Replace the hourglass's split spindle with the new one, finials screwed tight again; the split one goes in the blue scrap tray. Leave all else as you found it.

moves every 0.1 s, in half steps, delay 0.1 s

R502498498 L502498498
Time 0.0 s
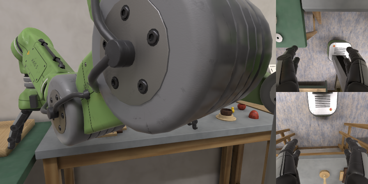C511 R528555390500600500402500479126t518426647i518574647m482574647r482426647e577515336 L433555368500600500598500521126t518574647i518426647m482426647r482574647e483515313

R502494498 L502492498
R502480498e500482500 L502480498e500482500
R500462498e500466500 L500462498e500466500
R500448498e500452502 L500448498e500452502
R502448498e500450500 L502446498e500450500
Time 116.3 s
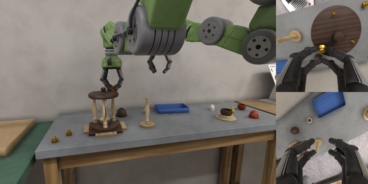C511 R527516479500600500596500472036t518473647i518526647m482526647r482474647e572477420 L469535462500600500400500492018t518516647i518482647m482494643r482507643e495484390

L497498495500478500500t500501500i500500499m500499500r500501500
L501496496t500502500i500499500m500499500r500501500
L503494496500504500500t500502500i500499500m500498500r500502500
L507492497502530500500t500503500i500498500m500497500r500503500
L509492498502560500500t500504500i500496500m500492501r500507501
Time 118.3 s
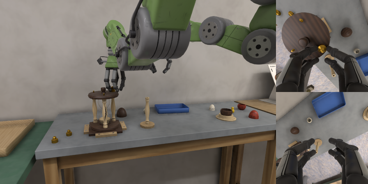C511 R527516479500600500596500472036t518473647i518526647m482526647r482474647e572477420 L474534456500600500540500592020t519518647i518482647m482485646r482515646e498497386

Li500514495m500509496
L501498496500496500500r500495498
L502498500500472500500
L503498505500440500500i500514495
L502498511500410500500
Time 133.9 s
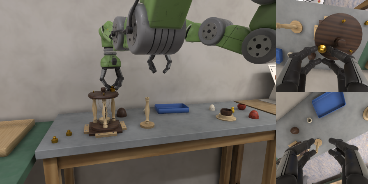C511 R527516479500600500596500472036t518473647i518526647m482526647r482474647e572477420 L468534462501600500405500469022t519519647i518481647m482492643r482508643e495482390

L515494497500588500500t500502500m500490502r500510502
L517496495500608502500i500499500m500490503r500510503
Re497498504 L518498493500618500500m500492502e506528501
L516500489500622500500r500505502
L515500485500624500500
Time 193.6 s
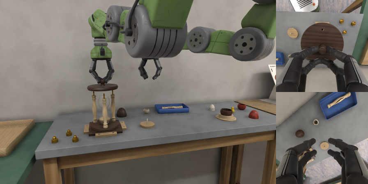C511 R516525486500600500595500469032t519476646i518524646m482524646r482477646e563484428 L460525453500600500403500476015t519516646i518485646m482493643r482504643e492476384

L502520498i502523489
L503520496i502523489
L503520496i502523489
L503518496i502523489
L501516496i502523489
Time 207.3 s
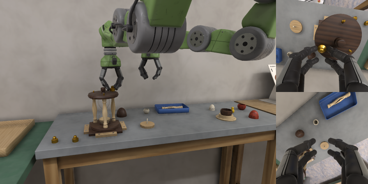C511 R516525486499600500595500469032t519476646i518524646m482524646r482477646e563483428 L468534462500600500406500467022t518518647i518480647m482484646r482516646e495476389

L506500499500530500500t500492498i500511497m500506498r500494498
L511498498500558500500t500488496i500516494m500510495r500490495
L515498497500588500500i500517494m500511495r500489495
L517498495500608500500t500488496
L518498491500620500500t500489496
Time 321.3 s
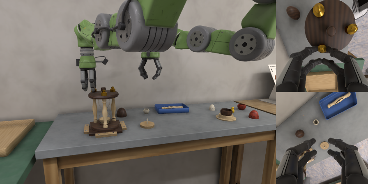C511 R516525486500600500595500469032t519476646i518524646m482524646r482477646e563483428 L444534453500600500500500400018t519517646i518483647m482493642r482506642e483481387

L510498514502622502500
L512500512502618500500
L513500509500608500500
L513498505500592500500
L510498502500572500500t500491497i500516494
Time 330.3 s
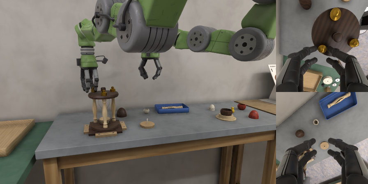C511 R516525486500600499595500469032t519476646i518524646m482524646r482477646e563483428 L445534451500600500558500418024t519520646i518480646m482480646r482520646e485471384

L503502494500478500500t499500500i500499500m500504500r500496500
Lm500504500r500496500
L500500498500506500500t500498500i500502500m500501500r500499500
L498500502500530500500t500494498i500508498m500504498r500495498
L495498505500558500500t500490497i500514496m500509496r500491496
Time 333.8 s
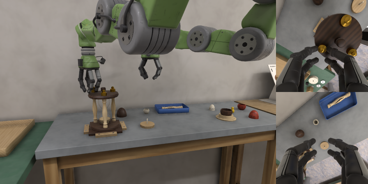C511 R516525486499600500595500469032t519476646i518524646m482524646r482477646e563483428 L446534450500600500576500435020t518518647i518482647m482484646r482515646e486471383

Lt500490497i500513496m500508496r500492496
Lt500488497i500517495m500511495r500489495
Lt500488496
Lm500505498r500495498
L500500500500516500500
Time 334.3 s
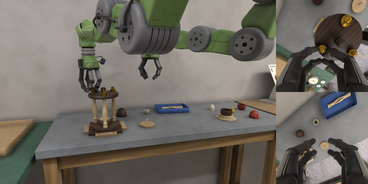C511 R516525486499600500595500469032t519476646i518524646m482524646r482477646e563483428 L446534450500600500575500434018t518517647i518483647m482493643r482506643e486471383

L495500503500544500500
L495500507500574500500
L494500511500598500500
L495500513500614500500
L499500516500620500500
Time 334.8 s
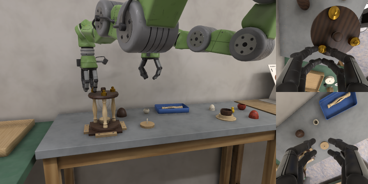C511 R516525486499600500595500469032t519476646i518524646m482524646r482477646e563483428 L445534452500600500537500407018t518517647i518484647m482493643r482506643e484473385

L503500515500624500500
L507498516500624500500
L512500514502622500500
L514500511502620500500
L515498507500612500500
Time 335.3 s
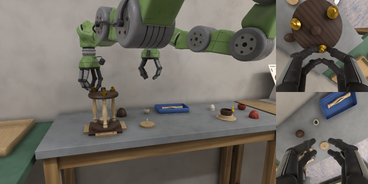C511 R516525486499600500595500469032t519476646i518524646m482524646r482477646e563483428 L446534457500600500435500424018t518517647i518484647m482493643r482506643e484476389

L513500505500600500500
L512500502500572500500t500494498i500508497m500502499r500498499
L506498499502534500500t500501500i500501500m500501500r500499500
L502498498502510500500t500501500i500499500m500499500r500501500
L500496498t500502500i500499500m500498500r500502500
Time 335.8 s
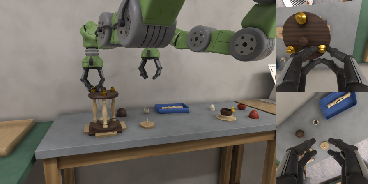C511 R516525486499600500595500469032t519476646i518524646m482524646r482477646e563483428 L448534458500600500401500487019t518518647i518483647m482493643r482506643e485479390

L498494498500484500500t500502500i500498500m500497500r500503500
L495492495500456500500t500503500i500498500m500497500r500503500
L491492492500426500500t500503500i500497500m500492502r500509502
L490494488500400500500t500502500m500491503r500511503
L488496486500386500500m500491503r500510503
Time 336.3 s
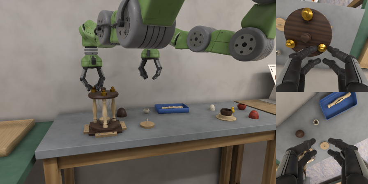C511 R516525486500600499595500469032t519476646i518524646m482524646r482477646e563483428 L447533458500600500408500461026t518521647i518479647m482489643r482510643e484477390

L489498482500380500500i500500499m500494502r500507502
L492500480500376500500i500500499m500496501
L496500479500376500500
L502500478500378500500
L506500479500380500500m500499500r500501500
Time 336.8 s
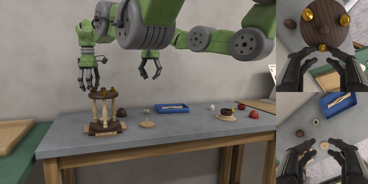C511 R516525486500600499595500469032t519476646i518524646m482524646r482477646e563483428 L444533454500600500490500400028t518522647i518478647m482479646r482521647e484472387

L508502481500388500500t500494500i500505500m500505500r500495500
L509504483500400500500m500505500
L509504487500428500500t500494500
L505502495500464500500t500499499i500505500m500505500r500495500
Lt500496498i500503499m500502499r500498499
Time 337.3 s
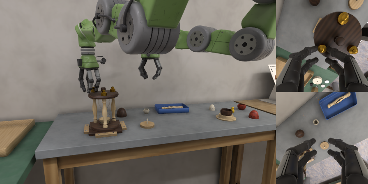C511 R516525486500600499595500469032t519476646i518524646m482524646r482477646e563483428 L446534450500600500573500431021t518518647i518481647m482483646r482517647e485471383

Lt500493497i500508497m500507497r500493497
L500500500500516500500t500489496i500513495m500511495r500489495
L497500504500544500500t500488496i500514495m500511496r500489496
L495500507500574500500
L494498511500598500500m500503499
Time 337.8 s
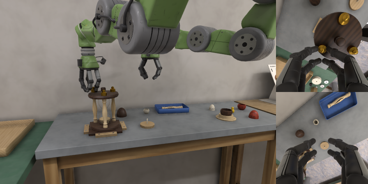C511 R516525486499600500595500469032t519476646i518524646m482524646r482477646e563483428 L446534451500600500566500425018t518517646i518483646m482493643r482507643e485472384

L495500515500614500500
L499500516500622500500
L505498517502624500500
L507500516502624500500
L512500514500622500500
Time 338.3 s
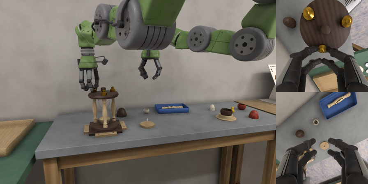C511 R516525486499600500595500469032t519476646i518524646m482524646r482477646e563483428 L445534455500600500473500404018t518517647i518483646m482493643r482506643e483474388

L514500511500620500500
L515500507502612500500
L515498505502600500500
L512500500500572500500t500495498i500507497m500502499r500498499
L506500499500534500500t500501500i500501500m500501500r500499500
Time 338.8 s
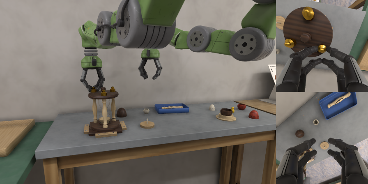C511 R516525486499600500595500469032t519476646i518524646m482524646r482477646e563483428 L448534458500600500404500472018t518517647i518483646m482493643r482506643e484478390

L502498498i500499500m500499500r500501500
L502496498t500502500i500499500m500498500r500502500
L499494496500486500500t500502500i500498500m500497500r500503500
L495492495500458500500t500503500i500498500m500497500r500503500
L491492492500426502500t500503500i500497500m500496500r500504500
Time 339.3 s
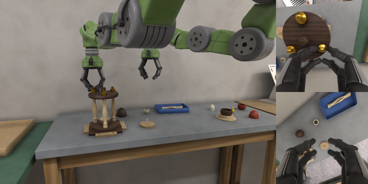C511 R516525486500600499595500469032t519476646i518524646m482524646r482477646e563483428 L448534458500600500401500484022t519519647i518481647m482491643r482508643e485479390

L488494490500400502500t500502500m500494501r500506501
L488498486502386500500i500499500m500492502r500508502
L489498482502378500500m500492503r500508503
L494498478500376500500m500494502r500507502
L496496479500376500500m500496502
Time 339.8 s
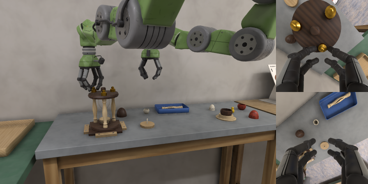C511 R516525486499600499595500469032t519476646i518524646m482524646r482477646e563483428 L445533456500600500448500414028t519522647i518478647m482483645r482517645e484474388

L500500480500378500500m500497501r500503501
L506502479500380500500
L508502481500388500500t500494500i500505500m500505500r500496501
L509504483500402500500m500505500r500495500
L508504489500428500500i500505500m500505500r500494500
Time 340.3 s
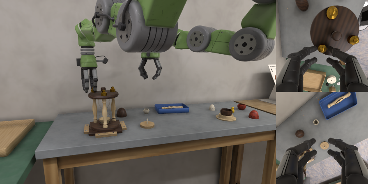C511 R516525486500600499595500469032t519476646i518524646m482524646r482477646e563483428 L445534451500600500551500414026t519521647i518479647m482479647r482521647e485470384

L505502495500464500500t500500499i500501500m500505500r500494500
Lt500495498i500505498m500504498r500495498e497558504
Lt500492497i500510496m500509496r500491496e497556504
Lt500488496i500515494m500512494r500489494
Li500513495m500509496r500491496
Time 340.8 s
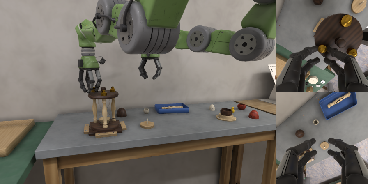C511 R516525486500600500595500469032t519476646i518524646m482524646r482477646e563483428 L446534450500600500576500435019t518518647i518483646m482488645r482512645e485471383

hold
L500498498500516500500
L498498502500544500500i500513495
L495498507500574500500
L494498511500598500500
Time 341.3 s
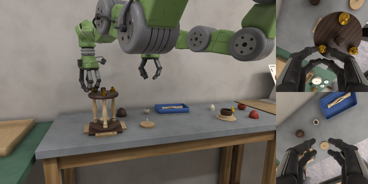C511 R516525486500600500595500469032t519476646i518524646m482524646r482477646e563483428 L446534451500600500566500425018t519517646i518483646m482493642r482506643e485472384

L497498514502614500500
L499498516502622500500
L503498517500624500500
L507498516500624500500
L512498514500622500500
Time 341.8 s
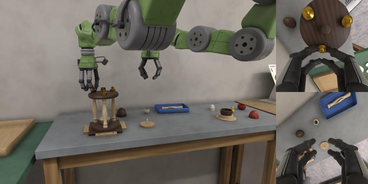C511 R516525486499600500595500469032t519476646i518524646m482524646r482477646e563483428 L445535455500600500473500404018t519517646i518483646m482493642r482506643e484475388

L514498511502620500500
L515498507502612500500
L516498503500600500500
L512498500500572500500t500495498i500507498m500502499r500498499
L506498499500536500500t500501500i500501500m500501500r500499500
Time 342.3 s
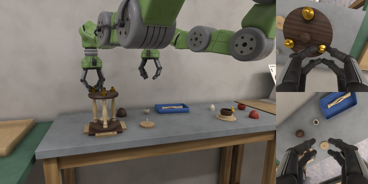C511 R516525486499600500595500469032t519476646i518524646m482524646r482477646e563483428 L448535458500600500404500472018t519517646i518483646m482493642r482506643e485479390

Li500499500m500499500r500501500
L500494498t500502500i500499500m500498500r500502500
L498492498500484500500t500502500i500498500m500497500r500503500
L495492495500456500500t500503500i500498500m500497500r500503500
L491494492500424500500i500497499m500497500r500503500
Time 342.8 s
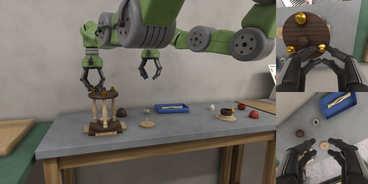C511 R516525486500600500595500469032t519476646i518524646m482524646r482477646e563483428 L448534458500600500401500484023t519519647i518481647m482491643r482508643e485479390

L488496488500400500500i500499500m500493502r500508502
L488498486500386500500m500491503r500509503
L489500482500380500500m500491503r500509503
L494498480500376500500m500494502r500506502
L498498477500376500500i500499500m500496501r500504501
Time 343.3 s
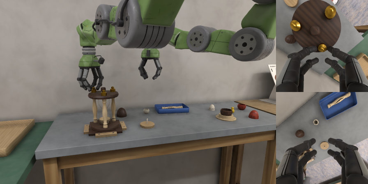C511 R516525486499600500595500469032t519476646i518524646m482524646r482477646e563483428 L445533456500600500448500414027t519522647i518479646m482482645r482518645e484473388

L502498478500378500500
L504502478500380500500
L505502483500388500500t500495500i500505500m500504500r500496500
L509506483500400500500i500505500
L508504489500428500500t500495500i500505500
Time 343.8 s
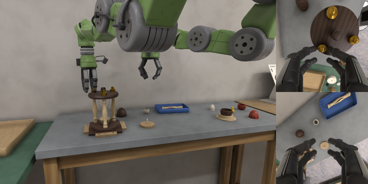C511 R516525486500600499595500469032t519476646i518524646m482524646r482477646e563483428 L445534451500600500550500414026t519521647i518478647m482479646r482521646e485470384

L505502493500464500500t499500500i500505500m500504500r500496500
Lt500501500i500501500m500504501r500496501
L502500498r500496500
L500500500500516500500t500496498i500504498m500501499r500498499
L498498502500544500500t500491497i500510497m500506497r500494497
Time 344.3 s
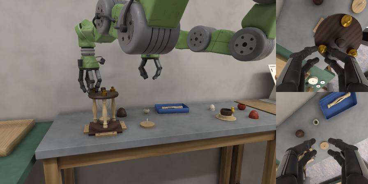C511 R516525486500600500595500469032t519476646i518524646m482524646r482477646e563483428 L446534450500600500576500435022t518520647i518482647m482485647r482514647e485471383

L495498505500576500500t500488496i500515495m500511495r500490495
L494498511500600500500i500515494r500490495
L497498516500614500500t500489496i500516494
L499498516502620500500r500496498
L503498515502624500500i500515495r500496499
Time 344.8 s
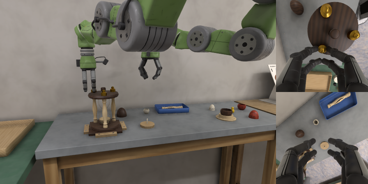C511 R516525486499600500595500469032t519476646i518524646m482524646r482477646e563483428 L445535453500600499517499401018t519517646i518484646m482493643r482506642e484473386

L507498516502624500500
L512498514500624500500
L514498511500620500500
L515498507502612500500
L516498503502600500500
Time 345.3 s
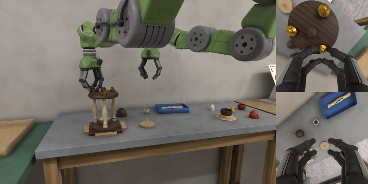C511 R516525486499600500595500469032t519476646i518524646m482524646r482477646e563483428 L446535457500600500420500440018t519517646i518483647m482493643r482506643e484477390

L512498500500572500500t500495498i500508497m500502499r500498499
L506498499500534500500t500501500i500501500m500501500r500499500
L502496498i500499500m500499500r500501500
L500494498500502502500t500502500i500499500m500498500r500502500
L499492496500486502500t500502500i500498500m500497500r500503500
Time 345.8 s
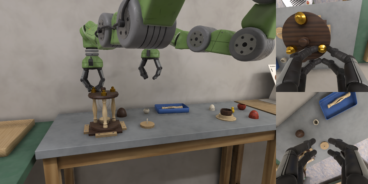C511 R516525486499600500595500469032t519476646i518524646m482524646r482477646e563483428 L448535458500600500401500487020t519519647i518482647m482493644r482507643e485479390

L495492495500456500500t500503500i500498500m500497500r500503500
L491494492500424500500i500497499m500496500r500504500
L488496490500400500500t500501500m500493501r500507501
L488498486500386500500m500492502r500509502
L489498482502380500500m500492503r500509503
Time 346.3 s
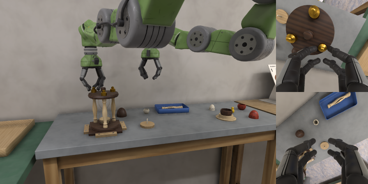C511 R516525486499600499595500469032t519476646i518524646m482524646r482477646e563483428 L446533457500600500417500444027t519522647i518479647m482488644r482512643e484476390

L494498478502378500500m500494502
L496500477500376500500m500496501r500504501
L500498480500376500500r500502501
L506500481500380500500
L508502481500388500500t499495500i500505500m500504500r500496500
